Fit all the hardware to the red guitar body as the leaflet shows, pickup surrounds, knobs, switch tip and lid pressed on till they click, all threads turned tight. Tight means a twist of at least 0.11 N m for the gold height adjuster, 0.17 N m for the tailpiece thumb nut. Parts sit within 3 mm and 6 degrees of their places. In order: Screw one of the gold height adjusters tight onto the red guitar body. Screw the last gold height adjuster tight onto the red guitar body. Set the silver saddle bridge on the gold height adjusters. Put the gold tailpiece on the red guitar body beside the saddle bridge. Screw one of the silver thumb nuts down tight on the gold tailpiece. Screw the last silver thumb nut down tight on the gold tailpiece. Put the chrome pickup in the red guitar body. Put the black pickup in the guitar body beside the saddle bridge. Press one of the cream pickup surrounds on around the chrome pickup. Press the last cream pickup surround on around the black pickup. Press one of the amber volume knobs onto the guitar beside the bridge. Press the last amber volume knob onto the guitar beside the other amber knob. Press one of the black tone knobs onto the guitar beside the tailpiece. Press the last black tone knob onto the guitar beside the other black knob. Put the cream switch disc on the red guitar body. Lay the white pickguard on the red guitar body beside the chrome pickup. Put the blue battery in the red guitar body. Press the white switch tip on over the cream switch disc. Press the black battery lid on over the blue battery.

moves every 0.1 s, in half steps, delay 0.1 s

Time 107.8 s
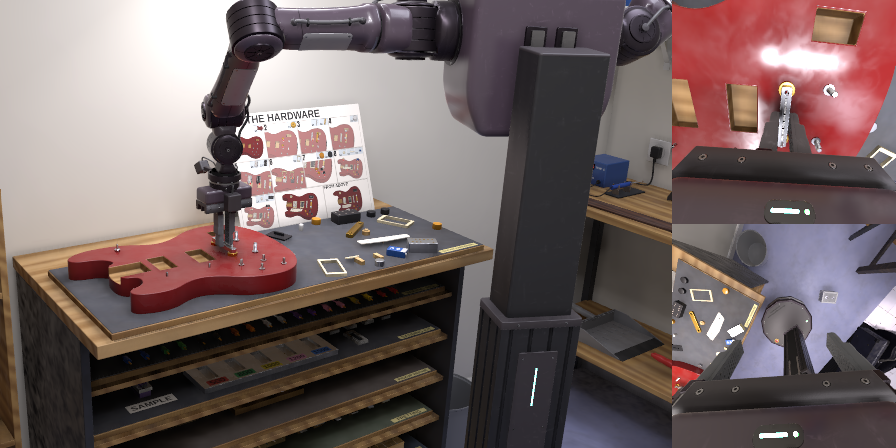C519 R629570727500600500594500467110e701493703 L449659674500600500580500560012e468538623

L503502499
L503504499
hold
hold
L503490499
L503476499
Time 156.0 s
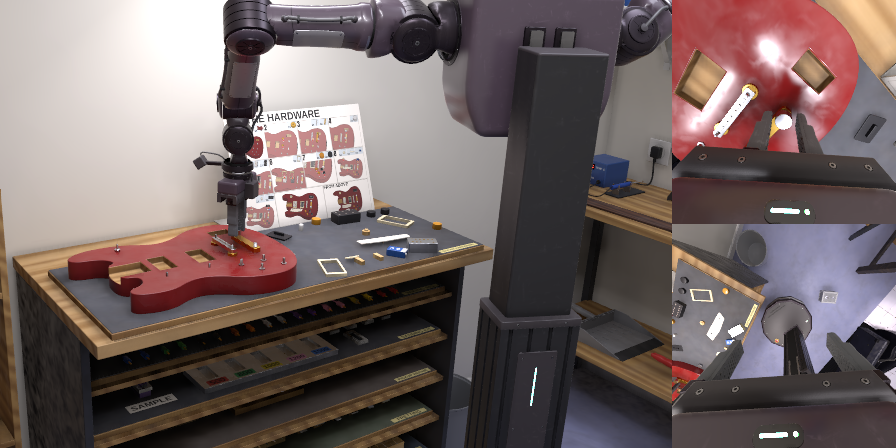C519 R629570727500600500594500467110e701494703 L454657690500600500511500599030e465537636

L501498498499400502500
L503498499500400500500
L503498499500400500500
L502498497500398500500
L502498497500398500500
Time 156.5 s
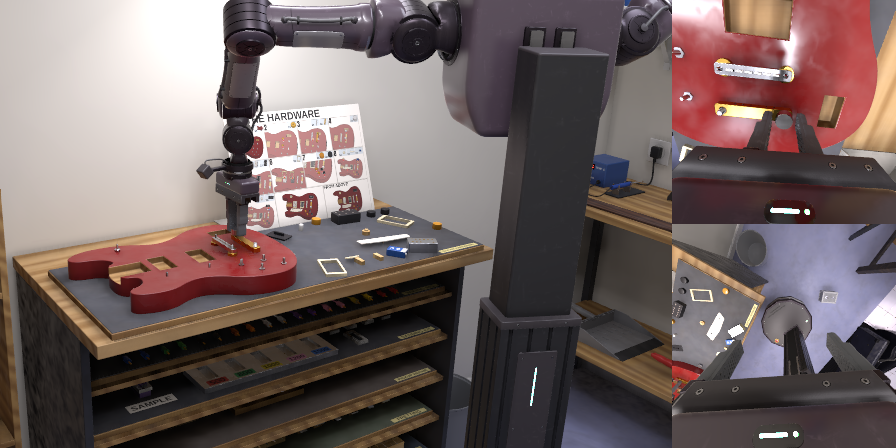C519 R629570727500600500594500467110e701494703 L454657690500600499425500566030e465538636

L504498498500400500500
L503498499500400500500
L503498499500400500500
L502498497500398500500
L502498497500398500500
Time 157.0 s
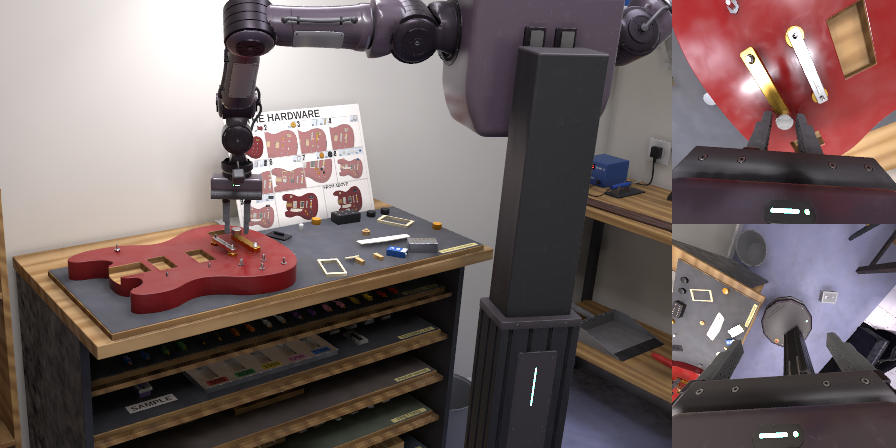C519 R629570727500600500594500467110e701494703 L454657690501600500403501475030e465538636

L501498498500402500500
L503498499500420500500
L503498499500440500500
L503498499500466500500
hold
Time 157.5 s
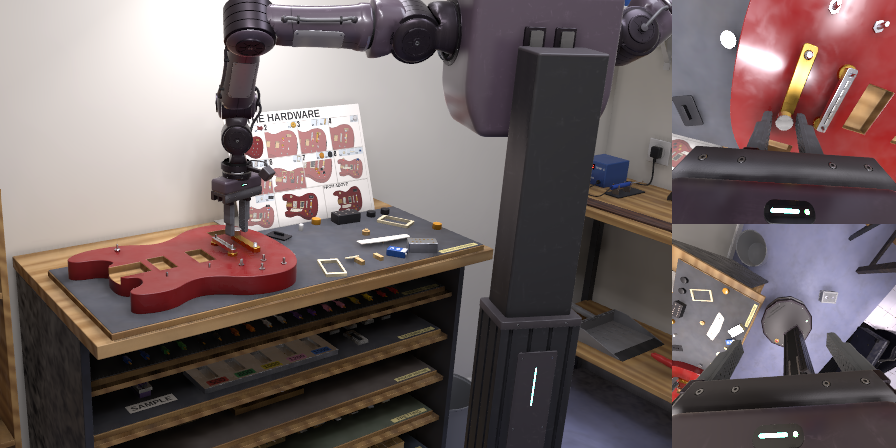C519 R629570727500600500594500467110e701494703 L454657690501600500439500421030e465538636

hold
L502498497500502500469
hold
hold
hold
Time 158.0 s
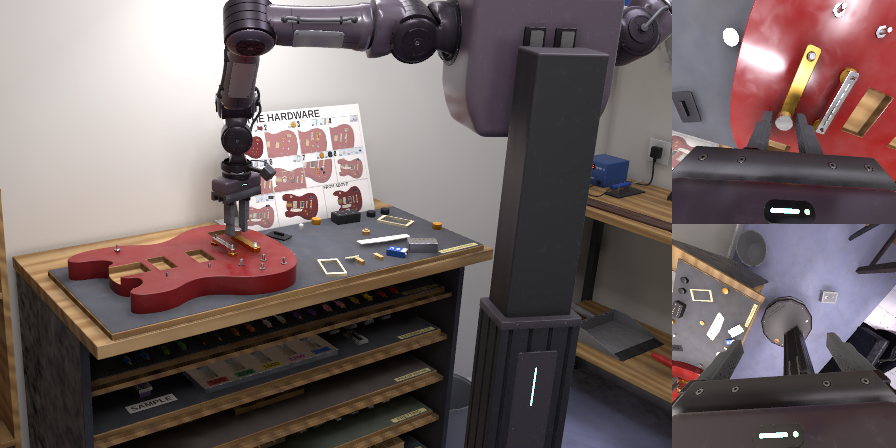C519 R629570727500600500594500467110e701494703 L454657690501600500439500421021e465538636

L503498499
hold
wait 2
L503498499500542500500
L503498499502586501500
L503498499502600501500
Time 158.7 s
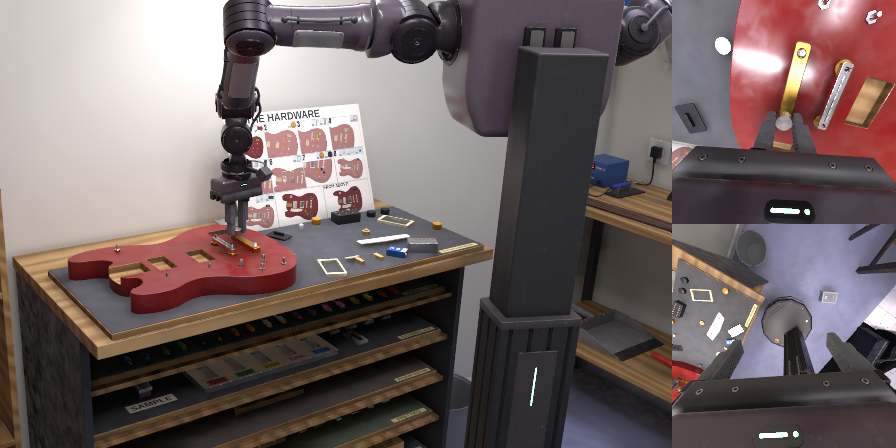C519 R629570727500600500594500467110e701494703 L454657690501600500417500444020e465538636

L503498499500600500500
L503498499500600500500
L503498499500602500500
L503498499500602500500
L504498501500600500500
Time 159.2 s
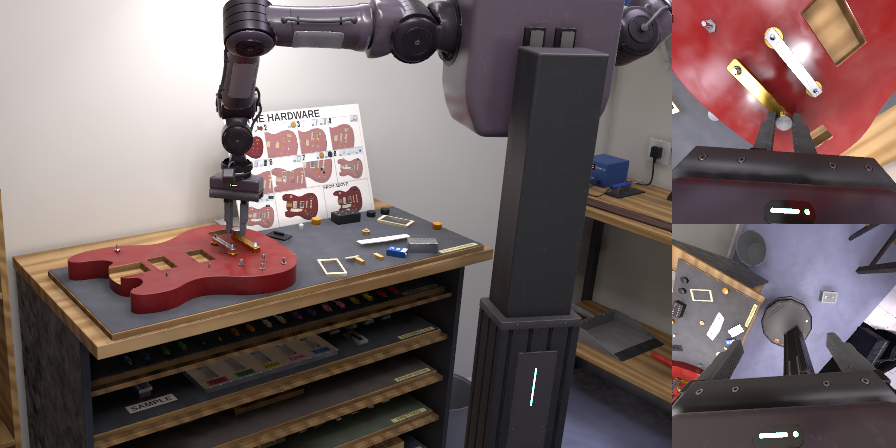C519 R629570727500600500594500467110e701494703 L453657690500600499411500545020e465538636

L504498501500600500500
L504498501501602498500
L506498499501602498500
L506498499501600498500
L506498499500600500500
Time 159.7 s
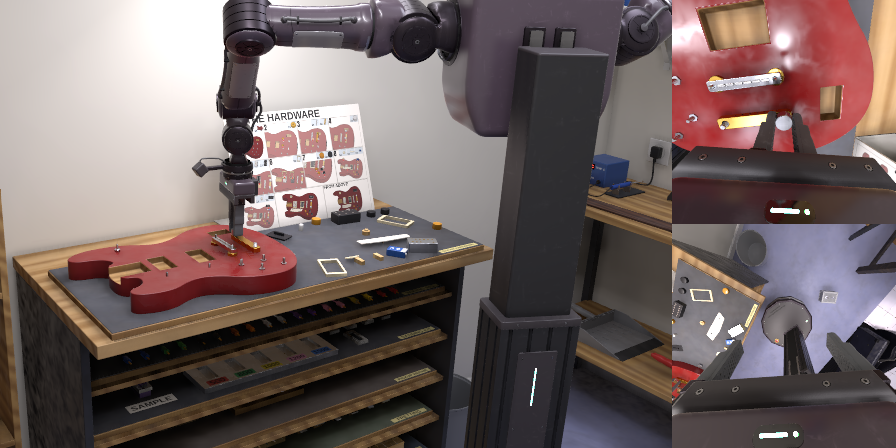C519 R629570727500600500594500467110e701494703 L453658690499600499477501597020e465538636

L506498499500602500500
L506498499501602498500
L506498499501602498500
L506498499501600498500
L506498499501600498500
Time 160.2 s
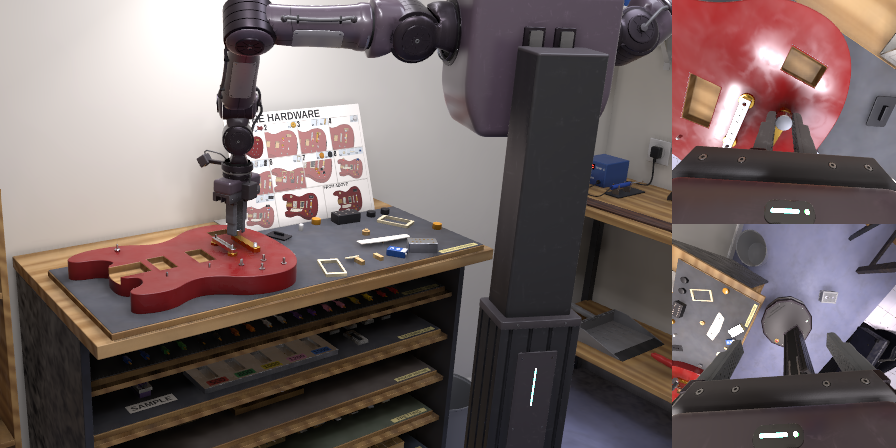C519 R629570727500600500594500467110e701494703 L453658690499600500567501574020e465537636

L504498498500602500500
L504498498500602500500
L504498498501600498500
L504498498500600500500
L504498498500600500500
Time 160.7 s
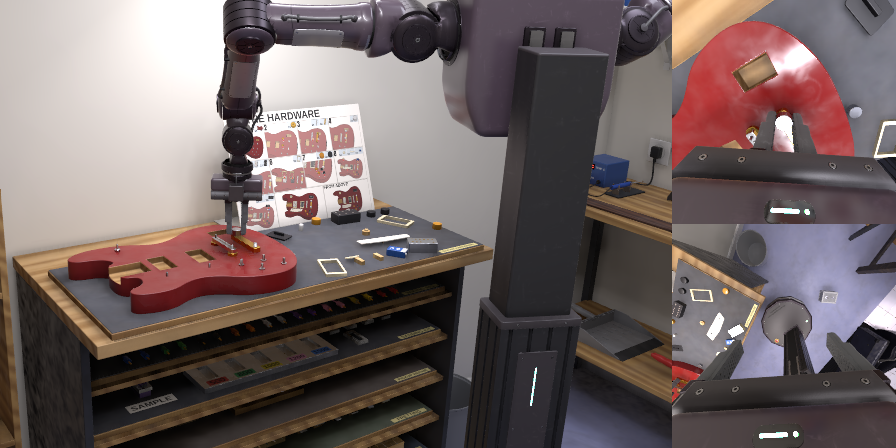C519 R629570727500600500594500467110e701494703 L453658690500600501599500487020e465537636

L504498498500602500500
L504498498500602500500
L504498498500598500500
L504498498500582500500
L504498498500560500510
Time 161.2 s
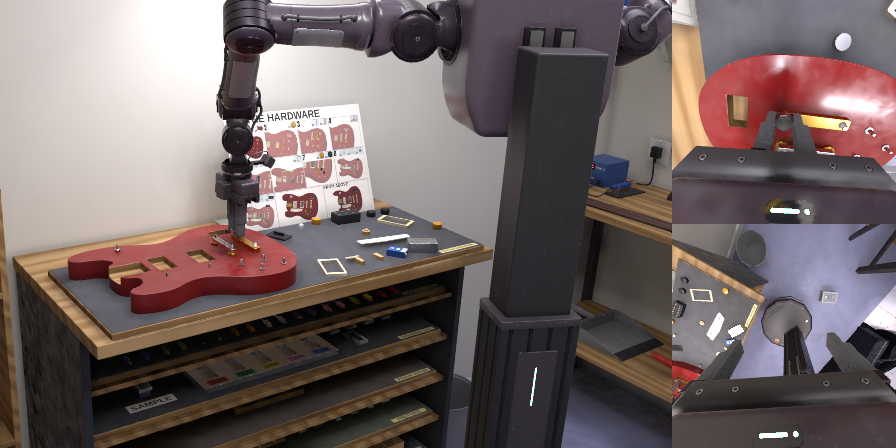C519 R629570727500600500594500467110e701494703 L454658690500600501551500414020e465537636

L502498497500534500500
hold
L501498498
L501498498500492500500
L501498498500454500500
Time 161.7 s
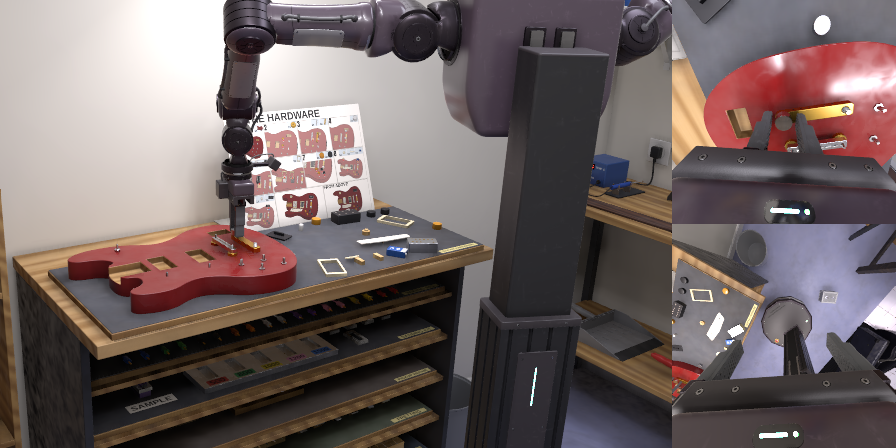C519 R629570727500600500594500467110e701494703 L454658690501600500539500408030e465537636

L501498498500412500500
L501498498500394500500
L503498499500390500500
L503498499500390500500
L504498498500392500500
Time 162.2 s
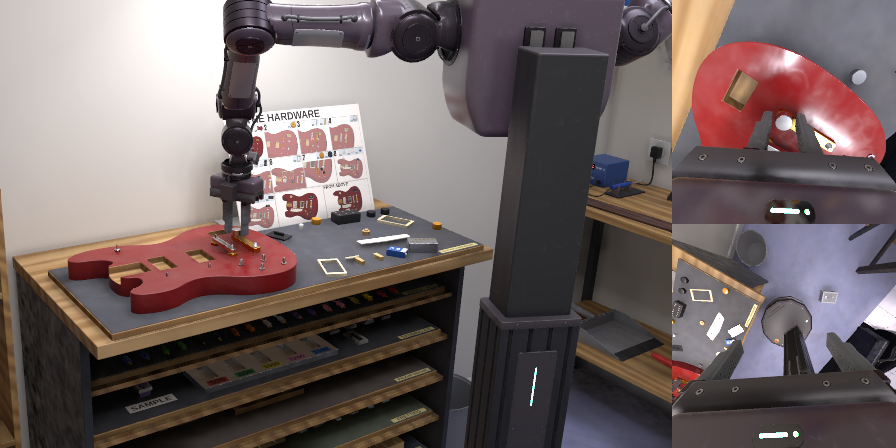C519 R629570727500600500594500467110e701494703 L454658690500600501599500489030e465537636

L502498497500392500500
L501496498499392502500
L501496498499392502500
L503498499500390500500
L501498498500390500500
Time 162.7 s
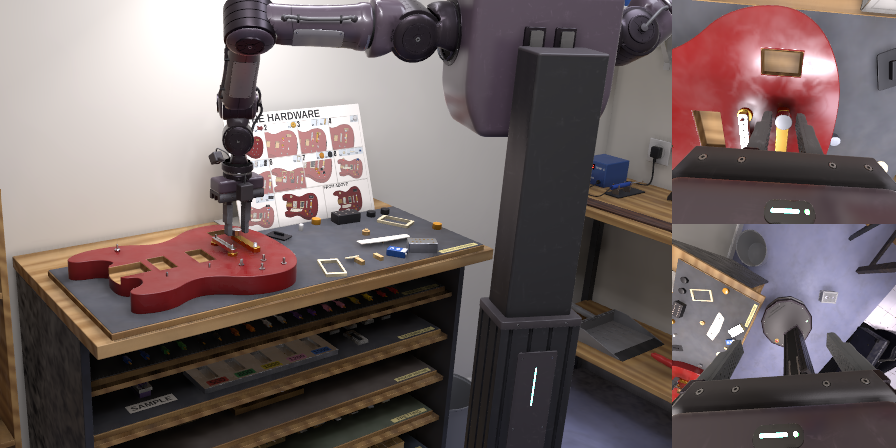C519 R629570727500600500594500467110e701494703 L454658690500600500568500574030e465537636

L501498498500392500500
L504498498499392502500
L504498498499390502500
L504498498500390500500
L502498497500392500500
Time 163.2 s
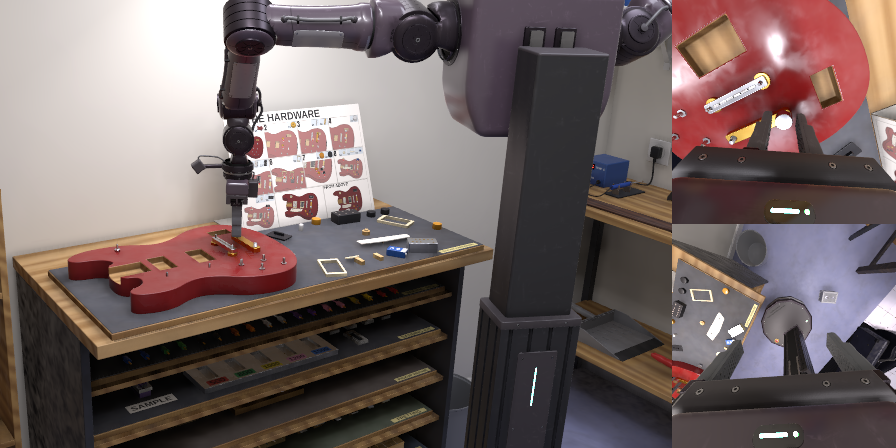C519 R629570727500600500594500467110e701494703 L454658690500600499470501595030e465538636

L501498498500392500500
L503498499500392500500
L503498499500392500500
L503498499500390500500
L504498498499390502500
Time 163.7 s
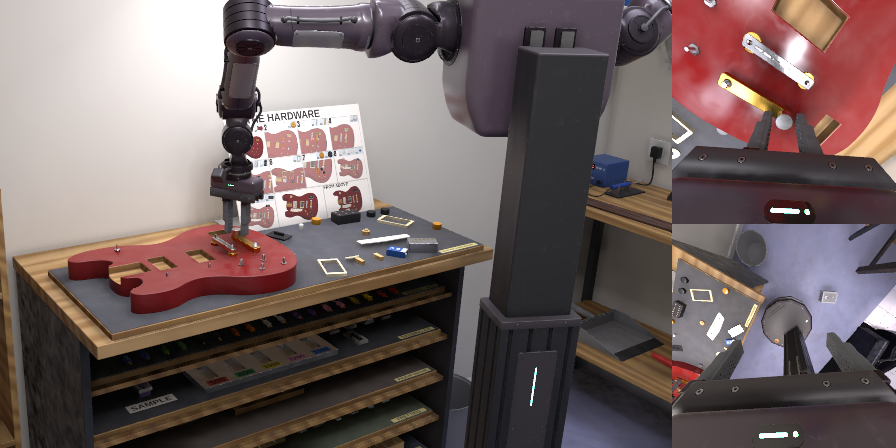C519 R629570727500600500594500467110e701494703 L454658690501600499403501523030e465538636

L502498497499392502500
L501498498500392500500
L501498498500392500500
L503498499500392500500
L504498498500394500500
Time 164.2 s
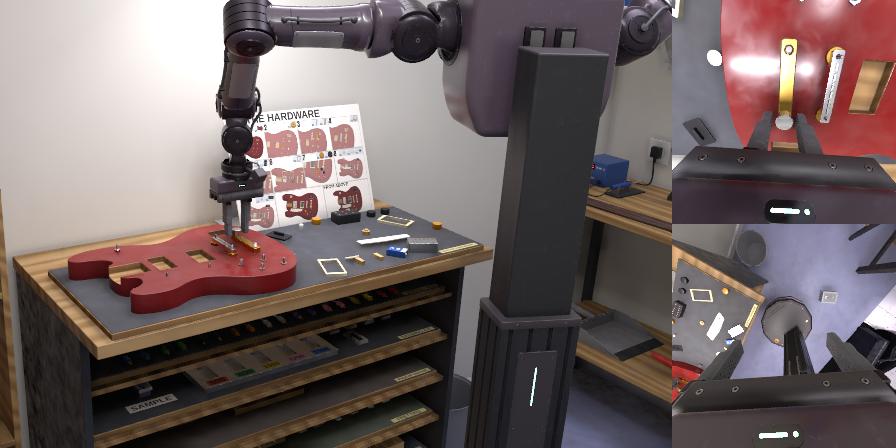C519 R629570727500600500594500467110e701494703 L454658690501600499431500428030e465538636

L502498497500412500500
L501498498500434500500
L503498499502464501500
hold
hold
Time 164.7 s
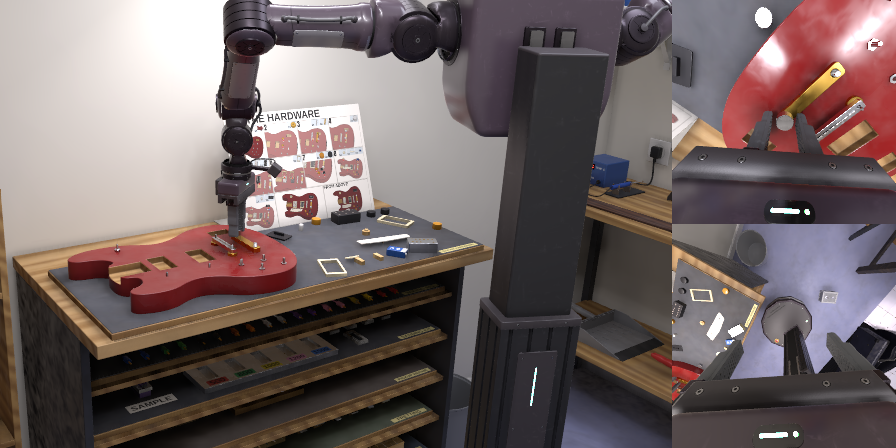C519 R629570727500600500594500467110e701494703 L454658690501600500475501403030e465537636

L501498498500500500469
hold
hold
hold
hold
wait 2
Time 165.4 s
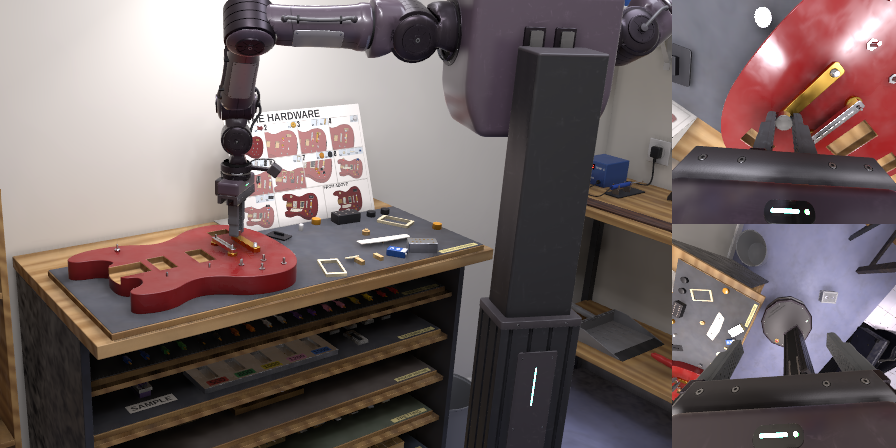C519 R629570727500600500594500467110e701494703 L454658690501600500475500403021e465538636

hold
L503498499500542500500
L503498499500586500500
L503498499500602500500
L503498499500602500500
L503498499500600500500
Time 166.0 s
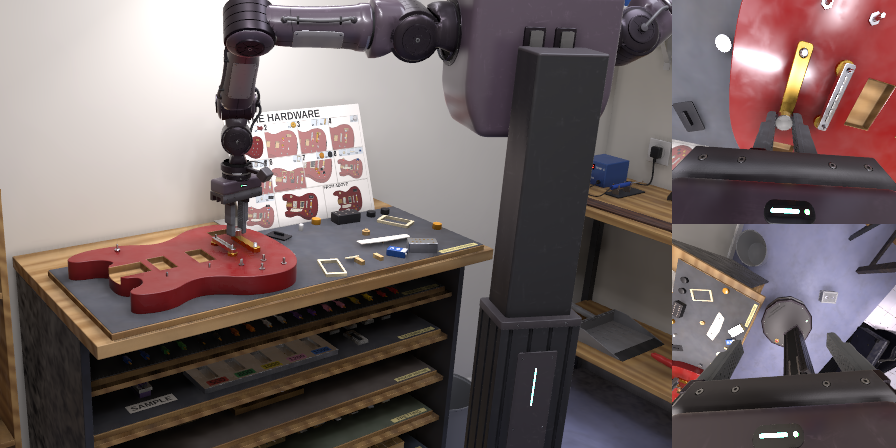C519 R629570727500600500594500467110e701494703 L454658690501600499418500443021e465538636

L503498499500600500500
L503498499500602500500
L503498499500602500500
L503498499500600500500
L503498499501600498500
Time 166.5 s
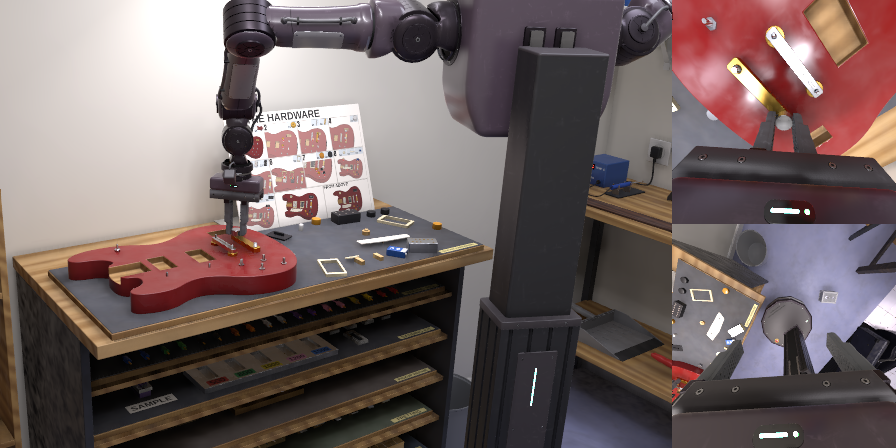C519 R629570727500600500594500467110e701494703 L453658690500600499406500535021e465538637

L503498499501602498500
L503498499500602500500
L503498499502600501500
L503498499500600500500
L503498499500602500500
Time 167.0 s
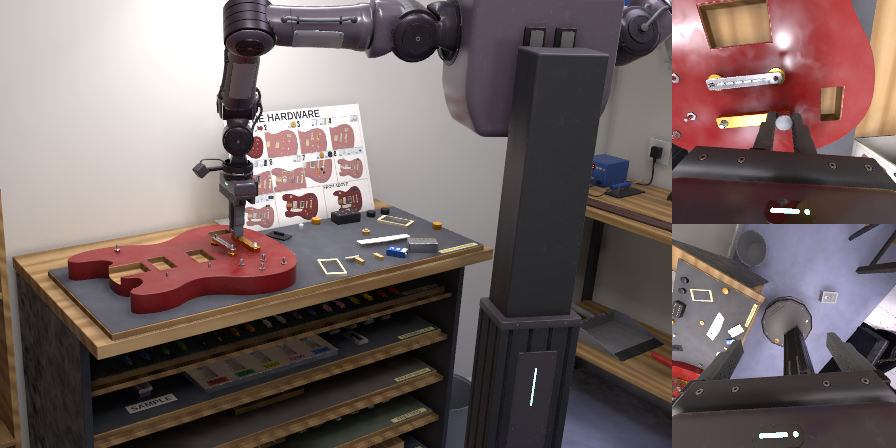C519 R629570727500600500594500467110e701494703 L453658690499600499475501597021e465538637

L503496499501602498500
L503496499501602498500
L503498499502600501500
L503498499502600501500
L503498499500602500500
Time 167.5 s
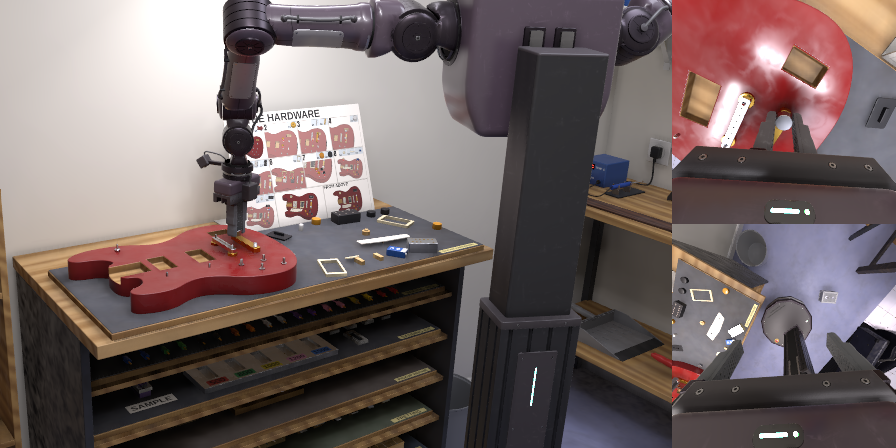C519 R629570727500600500594500467110e701494703 L453658690499600500566500575021e465537636

L503498499500602500500
L503496499500600500500
L503496499501600498500
L503496499501602498500
L503498499500602500500
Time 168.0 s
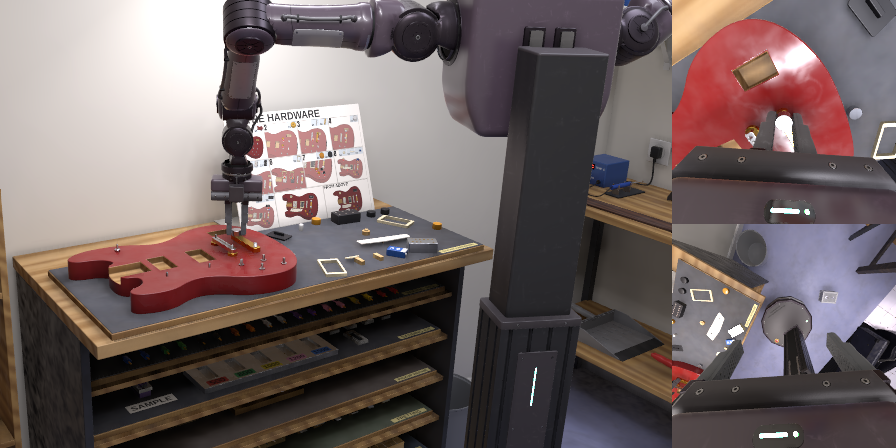C519 R629570727500600500594500467110e701494703 L453658690500600500599500489021e465537637

L504498498500598500500
L503498495500584500500
L502498497500562500500
L502498497500536500500
hold
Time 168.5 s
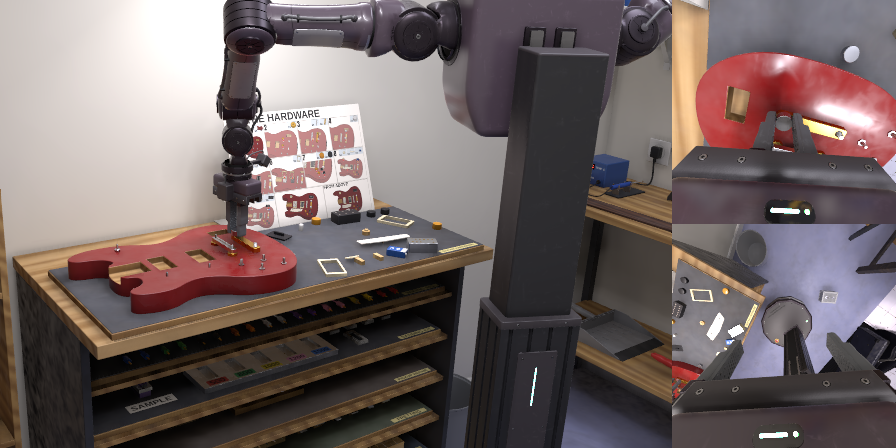C519 R629570727500600500594500467110e701494703 L454658690500600500572500430021e465537637

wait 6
L502498497500500500510
L502498497500500500508
hold
hold
hold
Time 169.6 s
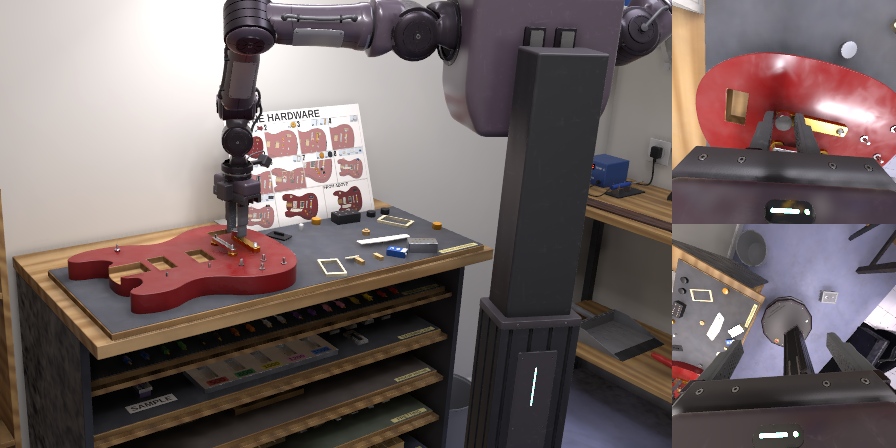C519 R629570727500600500594500467110e701494703 L454658690500600500571500430031e465537637

L501496498
hold
hold
L503498499
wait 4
L504480498
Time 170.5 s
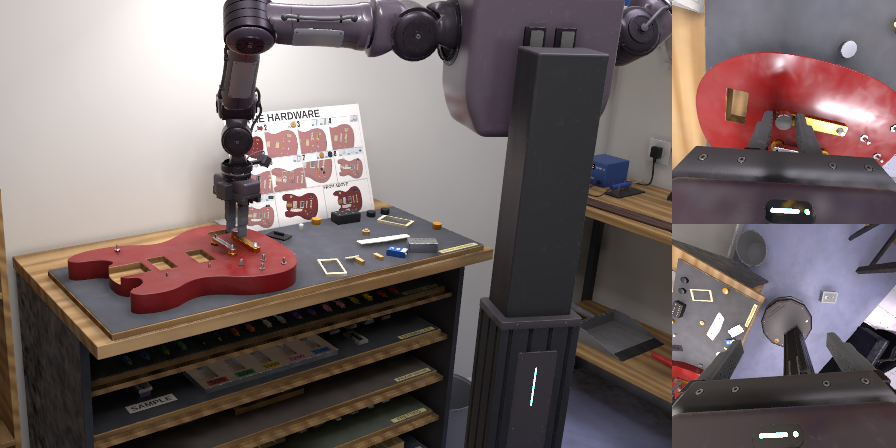C519 R629570727500600500594500467110e701494703 L454658690500600500571500430029e465537637

L507462497499498502506
L517464500499488502500
L532478500500474500500
L530488499500458500500
L523494499500450500500
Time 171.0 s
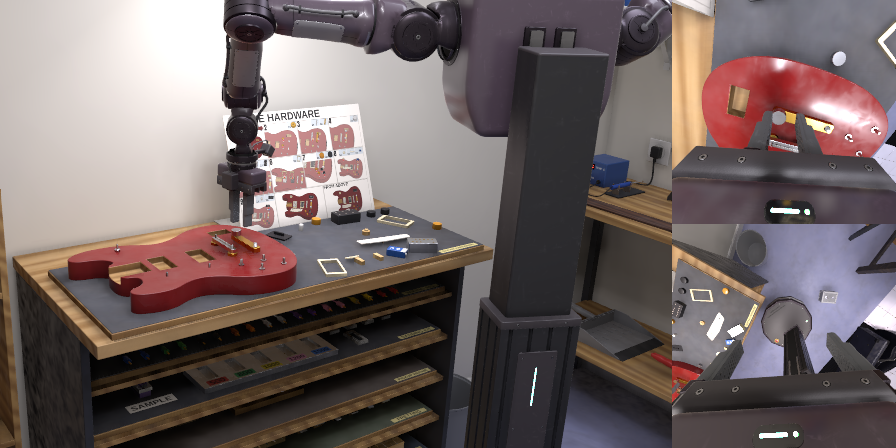C519 R629570727500600500594500467110e701494703 L458651690500600500580500440035e465531636

L520496499500446500500
L520496499500446500500
L520498499500446500500
L521498497500446500500
L523498499500446500500
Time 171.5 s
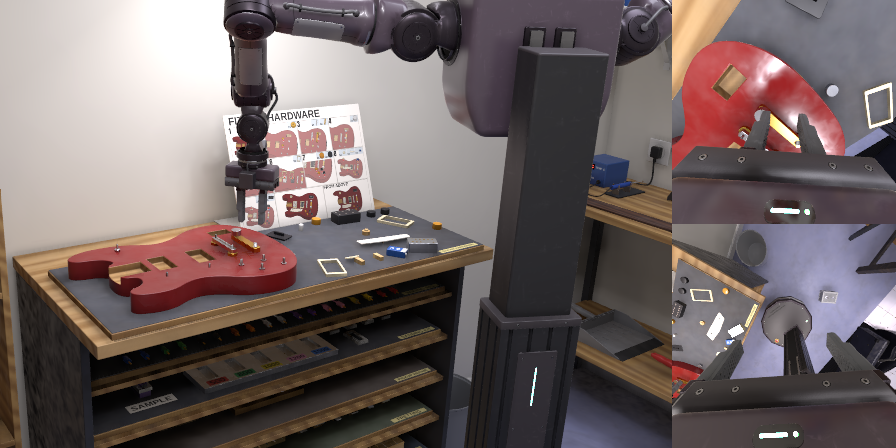C519 R629570727500600500594500467110e701494703 L463651690500600500600500493035e465531636

L522498500500446500500
L520498499500446500500
L520498499500446500500
L520498499500446500500
L522498500500446500500
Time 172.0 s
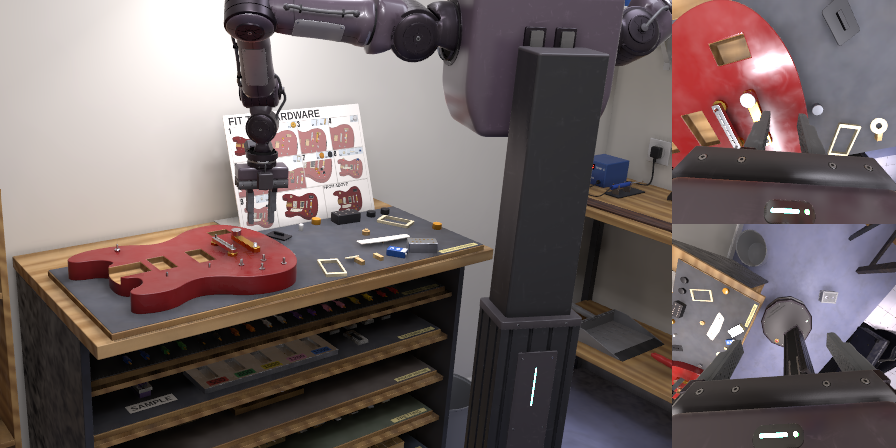C519 R629570727500600500594500467110e701494703 L468651691500600500592500539035e465531635

L522498500500446500500
L520500499499446502500
L520500499499446502500
L520500499500446500500
L520500499502446501500
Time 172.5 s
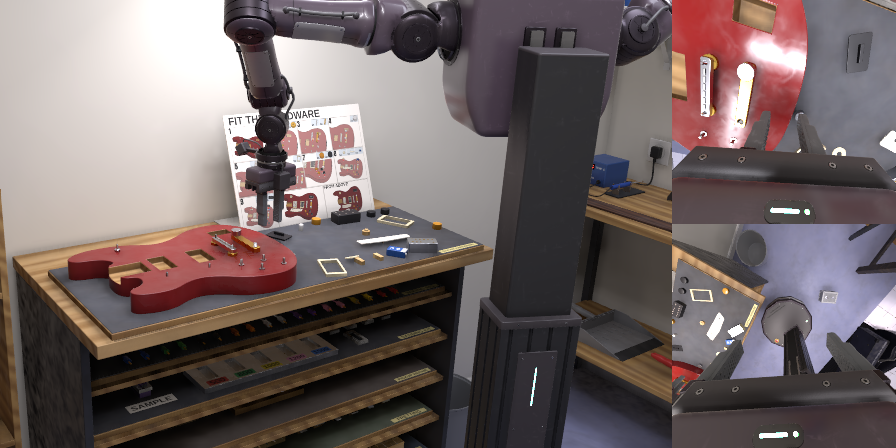C519 R629570727500600500594500467110e701494703 L473651691500600499560500580035e465533636

L520502499502446501500
L520504499500446500500
L520504499500446500500
L519504501500446500500
L519506501500446500500
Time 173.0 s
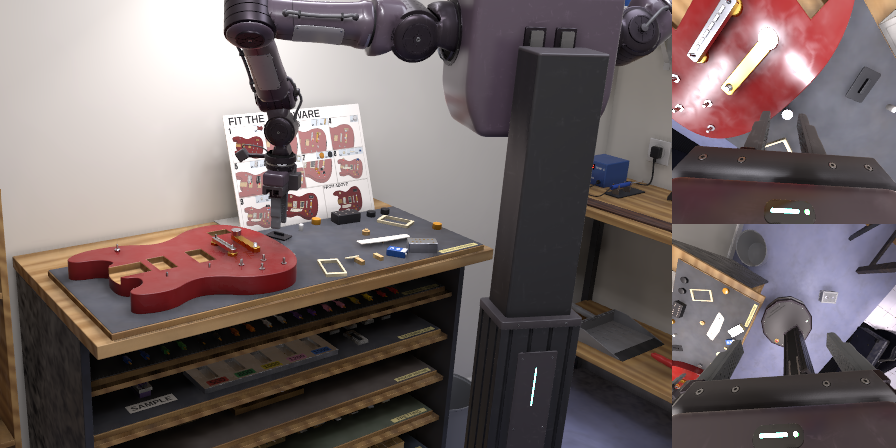C519 R629570727500600500594500467110e701494703 L478652691500600500512500599035e465535636

L517508500500446500500
L517510497500446500500
L517510497500444500500
L516514498500448500500
L516528498500460500500
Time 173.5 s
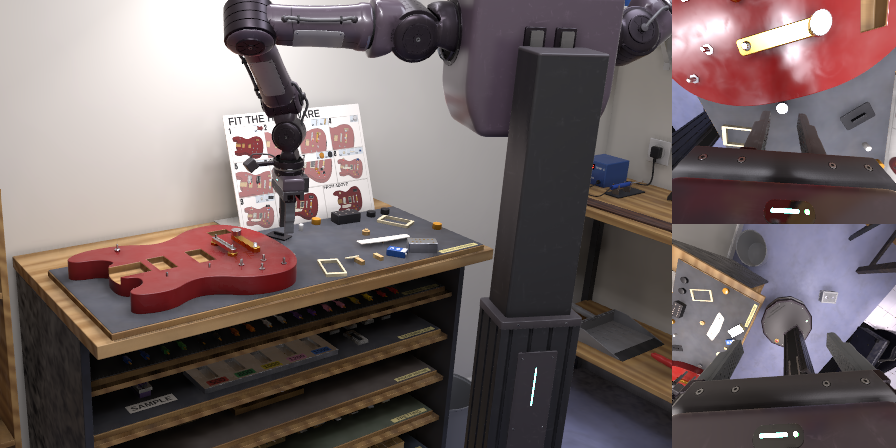C519 R629570727500600500594500467110e701494703 L482655692500600500461500592035e465539637

L514540500500474500500
L508542498500488500500
L504536498500496500500
L501520498
hold
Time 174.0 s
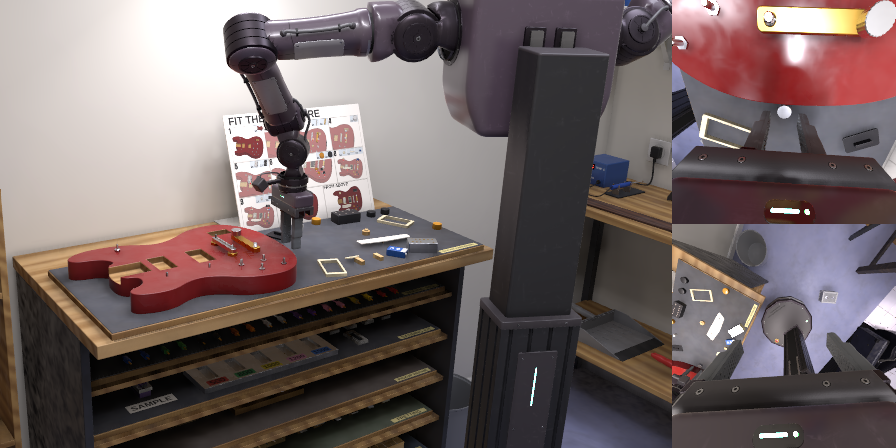C519 R629570727500600500594500467110e701494703 L484665692501600500446501584035e465547638

hold
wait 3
L503498499
L502498501
hold
hold
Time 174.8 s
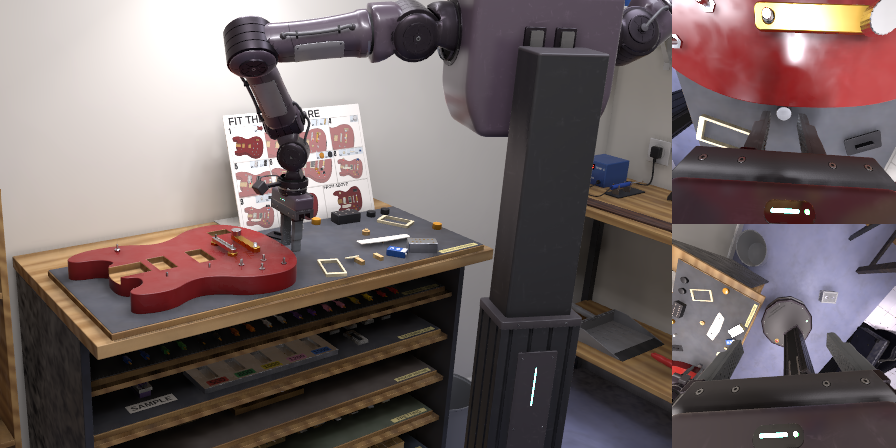C519 R629570727500600500594500467110e701494703 L484665692500600500446500584035e465548638

hold
L504512498
L504526498
L502530497501500503500
L502524497
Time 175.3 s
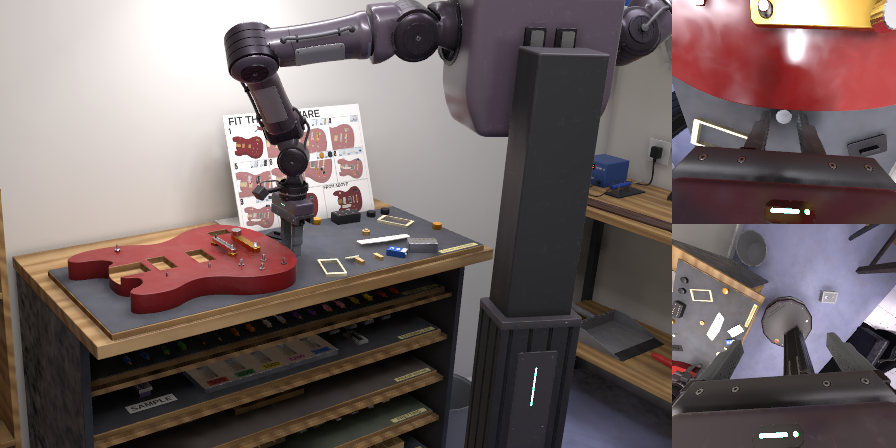C519 R629570727500600500594500467110e701494703 L484670692500600500446500584035e466551639

hold
hold
L501498498
L501498498500500500465
hold
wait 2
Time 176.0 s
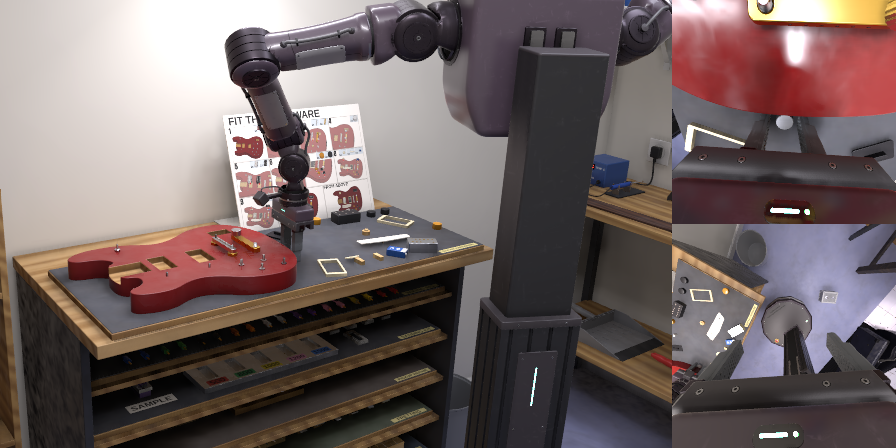C519 R629570727500600500594500467110e701494703 L484672692499600500446500584035e466553639

hold
hold
hold
hold
L503482499
L503462499501500498500
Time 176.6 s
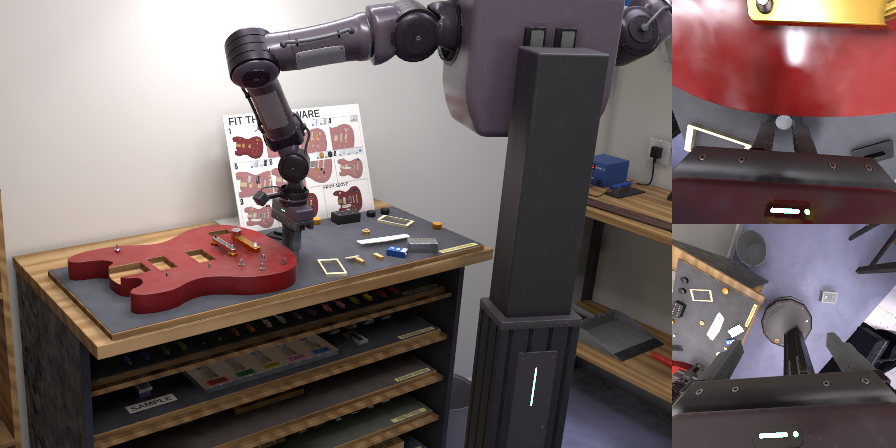C519 R629570727500600500594500467110e701494703 L484670692499600500446500584021e466552639

L499440497501496498500
L497426493500488500500
L492428487500470500500
L485440480500454500500
L474454470500448500500
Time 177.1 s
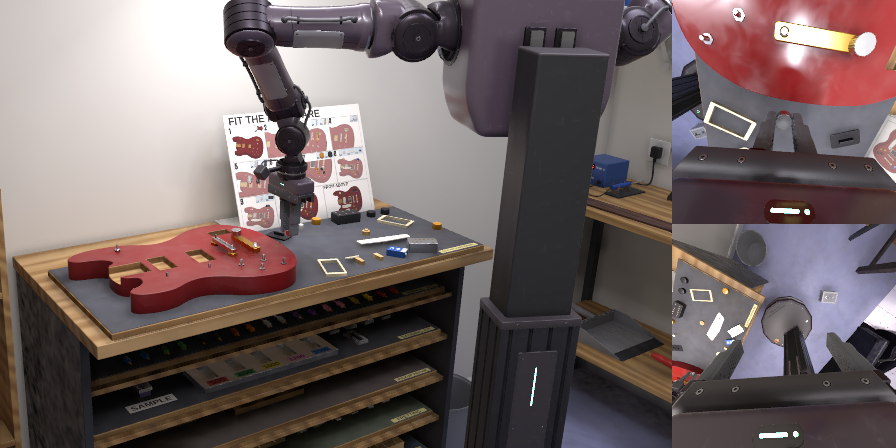C519 R629570727500600500594500467110e701494703 L482653690500600500429499570021e465534636

L465468462500446500500
L459482458500446500500
L457494454500448500500
L457502454500448500500
L457510456500452500500
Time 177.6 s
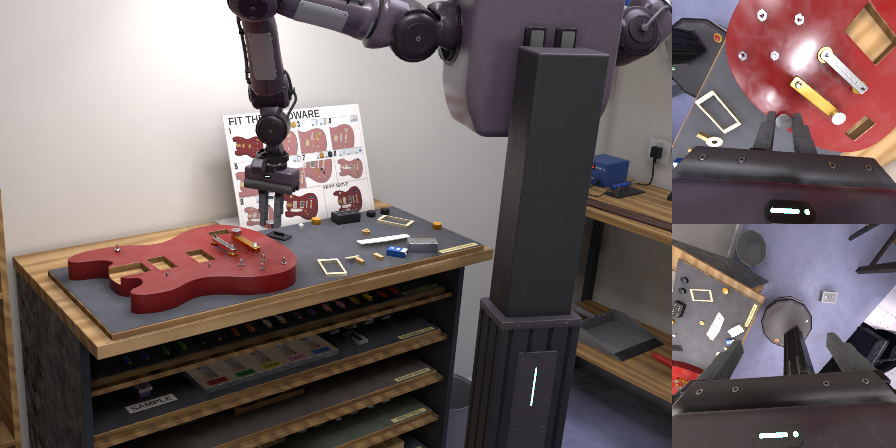C519 R629570727500600500594500467110e701494703 L471649678500600500404500526021e467520633

L469518467500472500500
L483522479500490500500
L495514489
hold
L503498499
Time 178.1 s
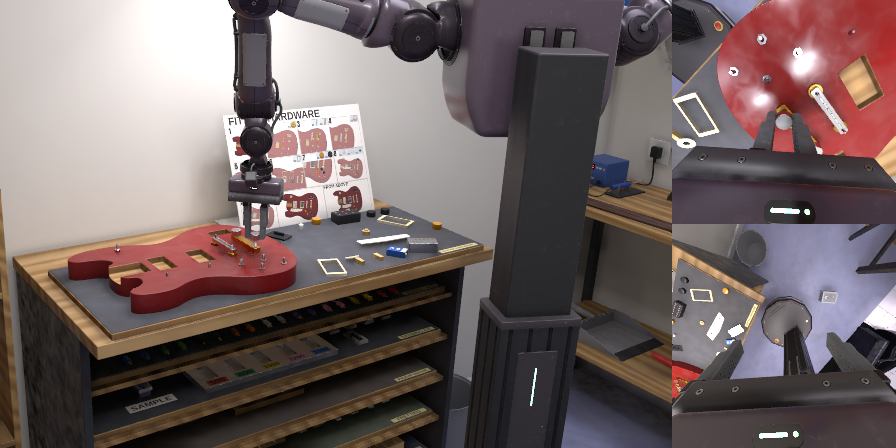C519 R629570727500600500594500467110e701494703 L466653673500600500401500513021e467520633

hold
hold
L501500498
L501502498
L503506499
L503508499
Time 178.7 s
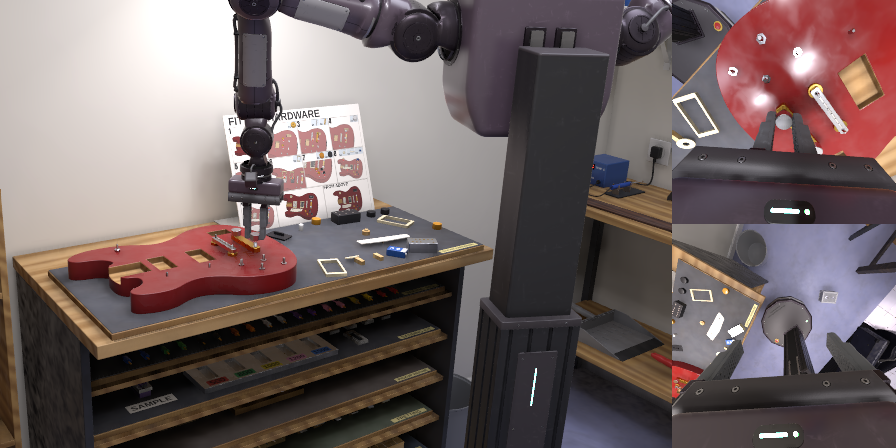C519 R629570727500600500594500467110e701494703 L465654674500600500401500513021e467521633

L501508498
L502508497
L504506498
L503506499
L501502498
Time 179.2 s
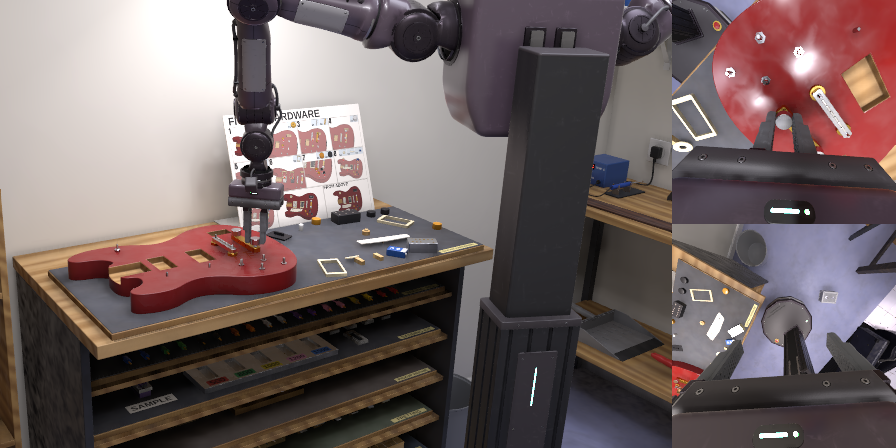C519 R629570727500600500594500467110e701494703 L466656674500600500401500513021e467523634

hold
hold
L501502498500544500500
L501502498500590500500
L501502498500606500500
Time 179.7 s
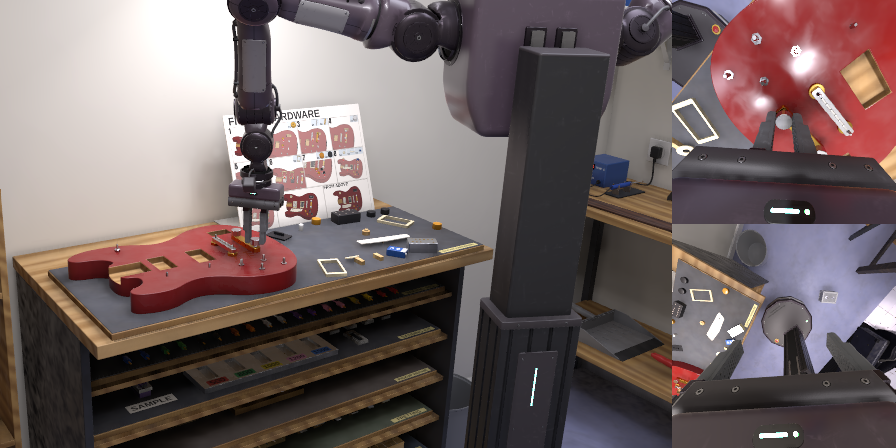C519 R629570727500600500594500467110e701494703 L466656674500600500407500536021e466523634

L501502498500608500500
L501502498500608500500
L501502498500608500500
L501502498500608500500
L501502498500608500500
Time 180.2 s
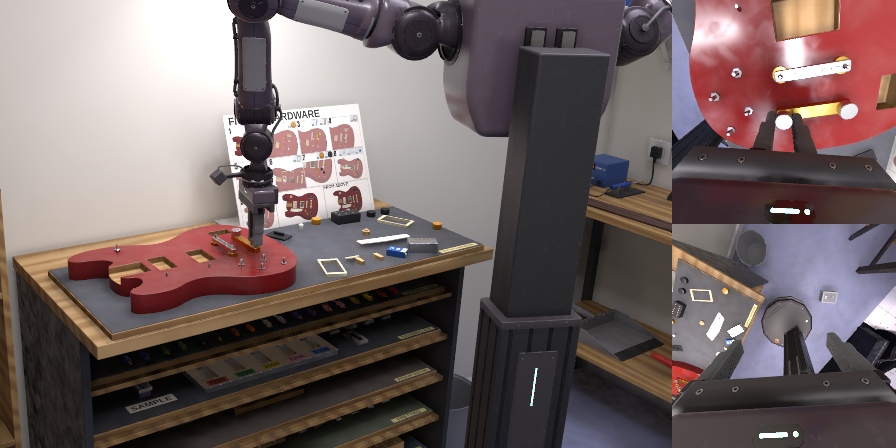C519 R629570727500600500594500467110e701494703 L466657674500600500481500598021e466522636

L501502498500608500500e499504502
L501502498500608500500
L501502498500608500500
L501502498500608500500
L501502498500608500500
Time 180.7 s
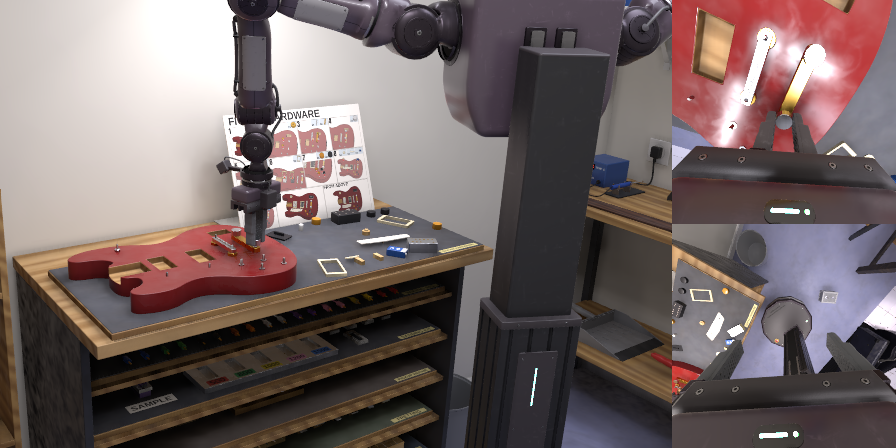C519 R629570727500600500594500467110e701494703 L466657674500600500574500567021e466521638

L501502498500608500500
L501502498500610500500
L501502498500608500500
L501502498500608500500
L501502498500608500500
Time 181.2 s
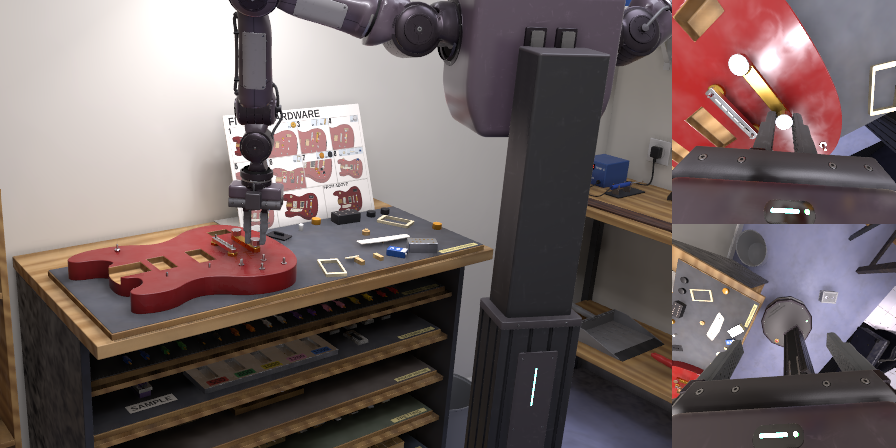C519 R629570727500600500594500467110e701494703 L466657674500600500593500462021e466519641

L501502498500608500500
L501502498500606500500
L501500498500588500500
L501502498500564500510
L501502498500536500500
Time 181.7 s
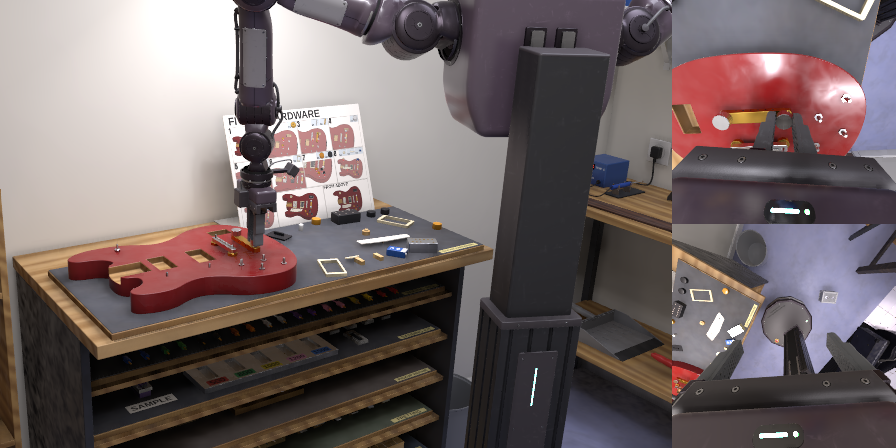C519 R629570727500600500594500467110e701494703 L466657674500600500537500407021e466518644

hold
L501500498500502500500
hold
hold
hold
